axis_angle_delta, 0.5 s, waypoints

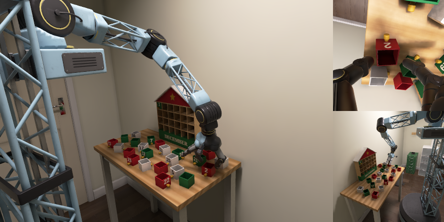R 534 -325 66, 26 13 -96, 3 99 14, 61, tips 0 -43 176, 30 124 157, 0 41 178, -30 122 160. Camera -294 -697 562, 78 57 -25, 57 -82 -7

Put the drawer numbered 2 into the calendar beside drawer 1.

position: 0.0 0.0 -2.6; rotation: -0.70 -0.71 0.06 0.2; gripper: 6.1; thumb: 0.0 -0.1 0.1; index: 0.0 0.0 0.0; middle: 0.0 0.0 0.0; ring: 0.0 0.4 -0.4
